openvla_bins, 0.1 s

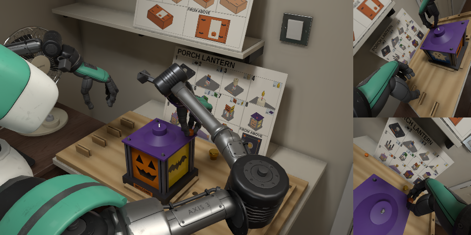R 37 34 978, 0 86 52, 60 -41 68, 10, tips 15 34 124, 24 58 126, 5 59 125, -10 43 56, -22 41 51. L -229 -42 1060, 0 85 52, -94 18 -30, 41, tips 15 -19 124, 21 -75 126, 4 -75 125, -13 -75 122, -27 -77 109. Base. Camera 1556, 0 -86 -52

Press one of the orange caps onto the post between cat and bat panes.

128 128 128 128 128 128 0 128 128 128 128 128 128 128 128 128 128 128 128 128 128 128 128 128 128 128 128 128 108 128 128 128 128 128 128 128 128 128 128 128 128 128 128 128 128 128 128
